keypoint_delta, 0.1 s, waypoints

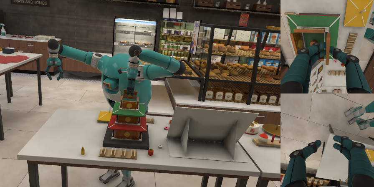R -568 465 1563, 0 100 0, 94 0 33, 31, tips 0 -24 145, 12 23 146, -12 24 146. L -22 420 1240, -4 100 0, 2 0 100, 3, tips 0 12 145, 12 -9 146, -12 -8 147. Base. Camera 678, 3 32 95, 100 -8 0

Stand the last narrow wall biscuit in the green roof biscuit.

R499499500498501498506500501t500499500i500500500m500500500 L501507499499499496499500505t500488495i500509496m500509496 B500500500
